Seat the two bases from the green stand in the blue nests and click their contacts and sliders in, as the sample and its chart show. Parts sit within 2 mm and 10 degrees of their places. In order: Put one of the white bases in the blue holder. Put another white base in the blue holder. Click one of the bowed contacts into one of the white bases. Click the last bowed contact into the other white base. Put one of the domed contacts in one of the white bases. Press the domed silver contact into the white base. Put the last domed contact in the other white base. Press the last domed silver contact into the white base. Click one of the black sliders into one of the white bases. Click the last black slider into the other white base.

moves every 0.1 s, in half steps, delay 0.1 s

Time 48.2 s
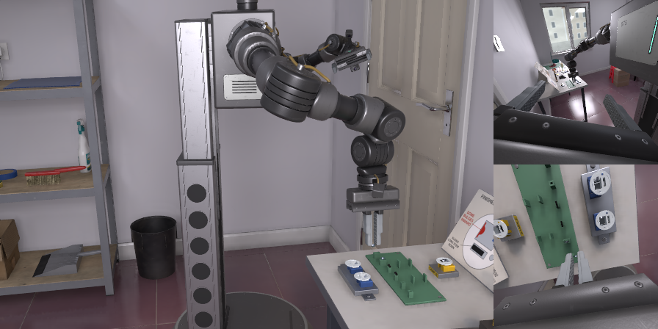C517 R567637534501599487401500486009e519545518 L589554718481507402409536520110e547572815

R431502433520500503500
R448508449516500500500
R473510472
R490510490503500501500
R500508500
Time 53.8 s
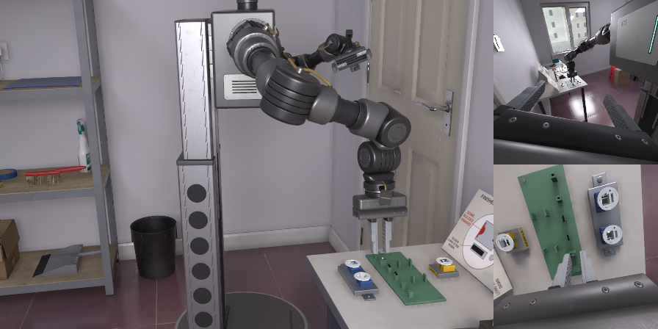C517 R572640529502599483401500486017e519546518 L589554717481507402409536520110e547572815

R500516500
R500510500
R500506500
hold
hold
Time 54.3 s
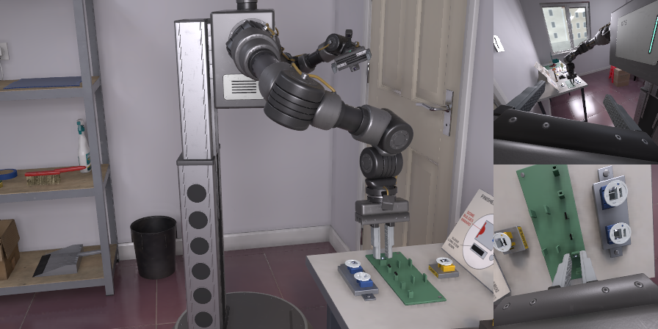C517 R573643529502599483401500486017e521549519 L589554717481507402409536520110e547572815

hold
R500498500500500500483
hold
R500500500
hold
hold
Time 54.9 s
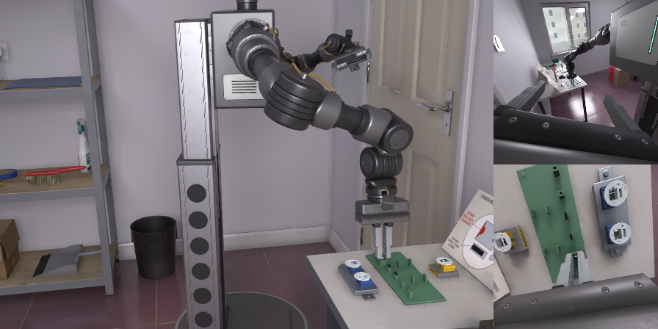C517 R573643529502599483401500486009e521549519 L589554717481507402409536520110e547572815

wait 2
R500496500
R500490500
R500482500
R497476499
R490474487502500499500
R480476472507500501500
